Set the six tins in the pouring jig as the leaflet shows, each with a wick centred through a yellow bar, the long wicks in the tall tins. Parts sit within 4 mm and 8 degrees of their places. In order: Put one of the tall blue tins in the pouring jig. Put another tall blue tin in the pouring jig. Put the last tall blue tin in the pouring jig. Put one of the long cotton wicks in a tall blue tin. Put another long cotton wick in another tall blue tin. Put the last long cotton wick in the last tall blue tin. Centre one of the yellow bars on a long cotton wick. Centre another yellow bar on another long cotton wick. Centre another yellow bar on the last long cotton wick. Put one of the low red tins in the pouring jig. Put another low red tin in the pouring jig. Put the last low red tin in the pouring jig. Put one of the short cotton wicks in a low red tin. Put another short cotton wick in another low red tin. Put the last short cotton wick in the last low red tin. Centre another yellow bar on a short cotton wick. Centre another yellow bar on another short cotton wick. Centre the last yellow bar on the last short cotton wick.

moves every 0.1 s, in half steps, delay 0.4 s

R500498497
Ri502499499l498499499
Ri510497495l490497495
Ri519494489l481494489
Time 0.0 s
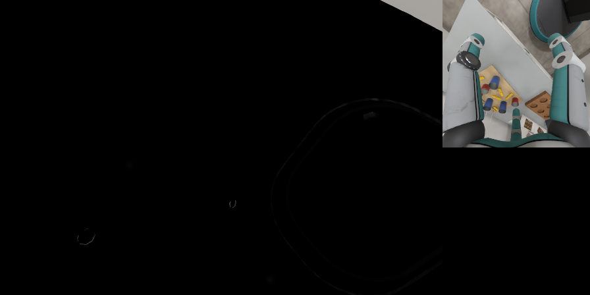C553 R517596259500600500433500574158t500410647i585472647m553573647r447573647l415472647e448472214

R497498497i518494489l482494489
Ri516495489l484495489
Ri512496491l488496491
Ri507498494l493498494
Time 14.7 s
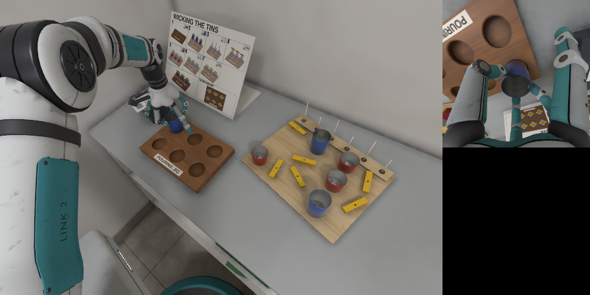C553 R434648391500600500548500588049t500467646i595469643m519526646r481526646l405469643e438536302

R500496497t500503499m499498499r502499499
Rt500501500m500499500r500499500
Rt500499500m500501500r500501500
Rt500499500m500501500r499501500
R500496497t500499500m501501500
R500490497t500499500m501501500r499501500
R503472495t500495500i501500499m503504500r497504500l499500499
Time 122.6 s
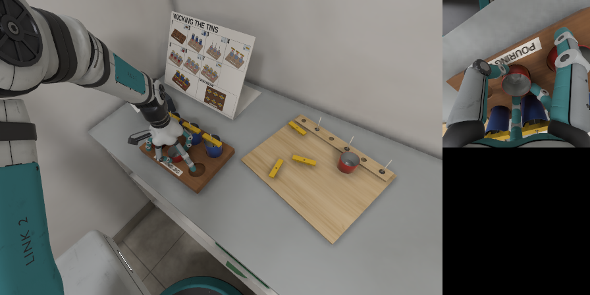C553 R439654359500600500549500587056t500465647i594470643m521529647r479529647l407470643e440517287

R581440487i504498496r500500499l494498495
R599464484499502498500l496499496
R606482483i504499496l497499498
R608496482i504499496
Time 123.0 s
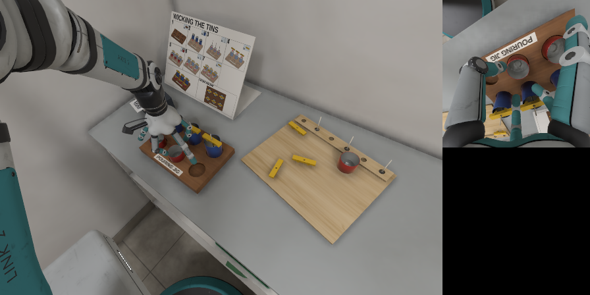C553 R443638358500600501549499587066t500459647i610465632m524533647r476533647l393465634e443509278

R608504482
R608508482
R608508482
R608506482500502500500
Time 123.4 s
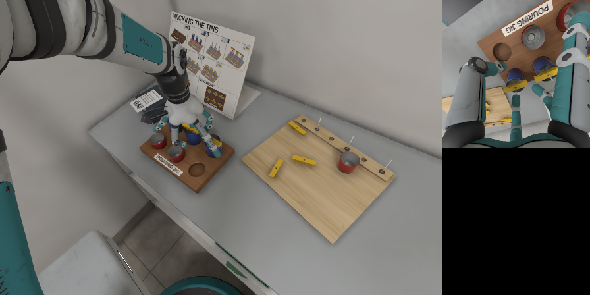C553 R465632355500600500550500587065t500459647i610464632m524533647r476533646l388463629e452507275

R608508482
R608508482
R608508482
R608506482500502497500
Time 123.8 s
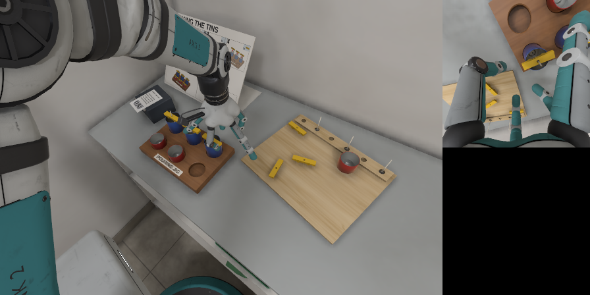C553 R488634352500600500550500587066t500459647i610464632m524533647r476533646l387463629e462510276

R606508483
R606508483
R608508482
R608506482
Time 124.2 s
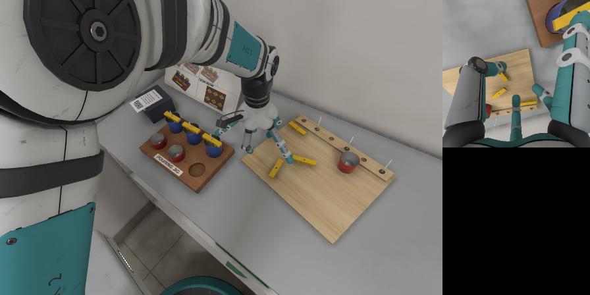C553 R512636349499600500551501586066t500459647i610464632m524533647r476533646l387463629e473515277

R608506482502502499500
R609508484
R606512483
R599518484
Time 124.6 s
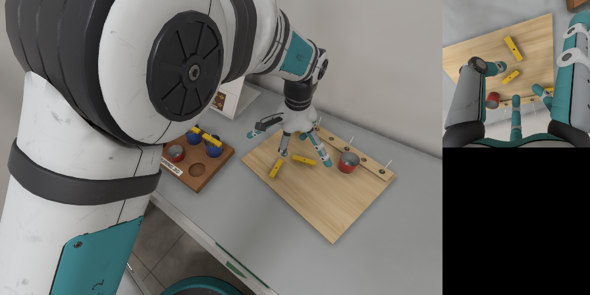C553 R536638346500600500551500586066t500459647i610464632m524533647r476533646l387463629e484522277

R589522485
R572528486
R553532489
R530530493
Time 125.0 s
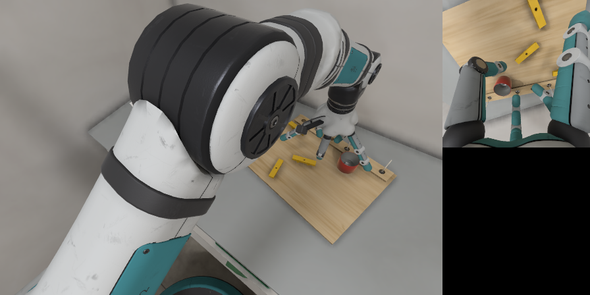C553 R559641343500600500552500585066t500459647i610464632m524533647r476533646l387463629e496534278

R513524497
R504512499
R502502499500502500500
hold
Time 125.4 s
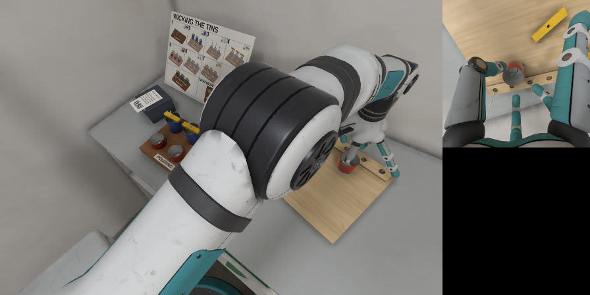C553 R573647341500600500552500585066t500459647i610464632m524533647r476533646l387463629e503545278

R497500497
hold
hold
hold
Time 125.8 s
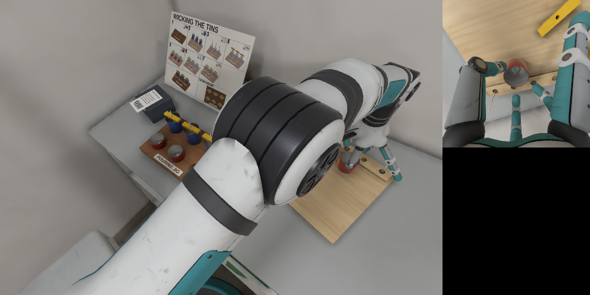C553 R575650341500600500553500585066t500459647i610464632m524533647r476533646l387463629e504547279

hold
R499512498t500502500i503499497m499498500r501499500
R499526498
R499530498t500505498i501500499m497496498r503497499l504501503
R499524498t500501500i503499497m499499500r501499500l499500500
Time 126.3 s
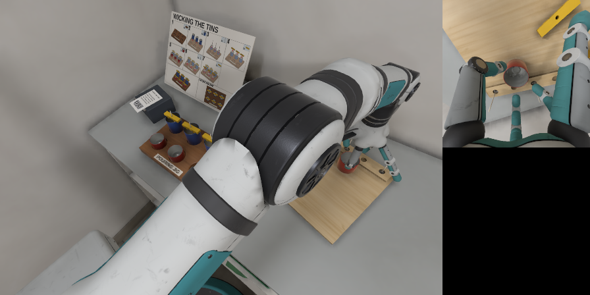C553 R574650341500600500553500585066t500459647i610464632m524533647r476533646l387463629e504547279

R499514498i504499496l499500499
R502506499i504499496
hold
hold
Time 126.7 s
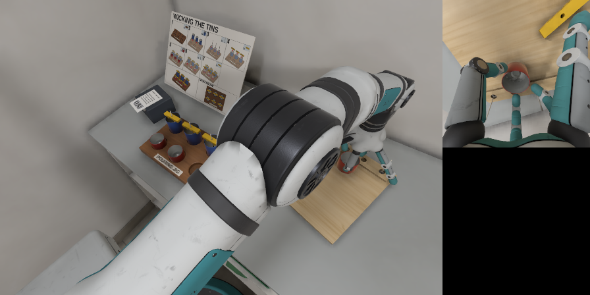C553 R574656341500600500553500585059t500463646i609465633m522530646r478531646l390464631e505550279

hold
Rt500504500m498497500r501498500
Rt500505500m497496500r503495500
Rt500505500m497496500r505492500
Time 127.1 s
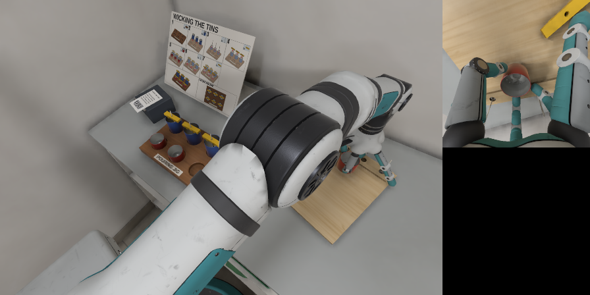C553 R574657341500600500553500585061t500462647i610465632m522531647r477531646l387463629e505551280

Rt500505500m497496500r502497500
Rt500505500m497496500r503497500
Rt500503499i503499497m498498499r501499499l501500501
Rt500505497i500499500m497496498r503496498l505501504
Rt500505497i497501503l506502505
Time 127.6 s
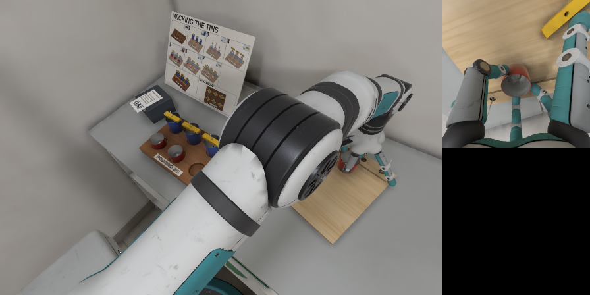C553 R574657341500600500553500585051t500467647i609465632m520527647r480527647l387463629e505551280

Rt500507498i495501504m496494498r504495499l506502505
R497496497i495502504r503495499l506502505
R492486496500498500500i496501503l506502505
R480472498500496500500i496501503l506502504
R457464499500490500500i496501503m497495498l506502504
